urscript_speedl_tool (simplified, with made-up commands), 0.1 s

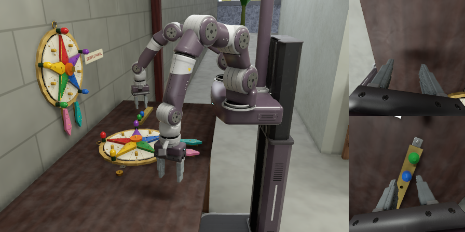R -200 555 1538, 0 100 0, -95 0 -32, 42. L -23 548 822, 0 100 0, -91 0 41, 58. Base. Camera 642, -1 37 93, 100 2 0

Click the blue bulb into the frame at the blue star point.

right: speedl(in_tool([-0.003, 0.000, 0.039, 0.00, 0.00, 0.00]), a=5)
right: rq_move(142)
left: speedl(in_tool([0.000, 0.000, 0.000, 0.00, 0.00, 0.00]), a=5)
left: rq_move(99)
set_base([0.000, 0.000, 0.00])
